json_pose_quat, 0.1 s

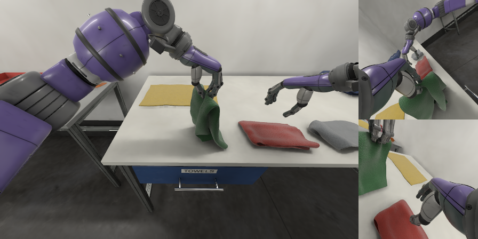R 550 -337 938, 13 6 -99, 90 41 14, 50, tips 15 14 124, 21 79 125, 4 80 125, -13 80 122. L 537 -83 990, 0 -15 -99, 0 99 -15, 4, tips 14 -40 123, 22 -59 125, 4 -60 125, -13 -54 122. Base. Head 0 40. Camera 209 0 1170, 76 0 -65, 0 -100 0
{"right": {"position": [0.550, -0.337, 0.938], "rotation": [0.037, 0.538, 0.840, 0.062], "gripper": 0.050, "thumb": [0.015, 0.014, 0.124], "index": [0.021, 0.079, 0.125], "middle": [0.004, 0.080, 0.125], "ring": [-0.013, 0.080, 0.122]}, "left": {"position": [0.537, -0.083, 0.990], "rotation": [0.002, 0.001, 0.997, -0.077], "gripper": 0.004, "thumb": [0.014, -0.040, 0.123], "index": [0.022, -0.059, 0.125], "middle": [0.004, -0.060, 0.125], "ring": [-0.013, -0.054, 0.122]}, "base": [0.000, 0.000, 0.000], "head": [0.001, 0.701]}

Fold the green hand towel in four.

{"right": {"gripper": 0.051, "index": [0.021, 0.080, 0.125], "ring": [-0.013, 0.079, 0.122]}, "left": {"position": [0.537, -0.066, 0.984], "rotation": [0.001, 0.001, 0.997, -0.076], "gripper": 0.000, "thumb": [0.017, -0.057, 0.115], "index": [0.020, -0.047, 0.121], "middle": [0.004, -0.053, 0.123]}}
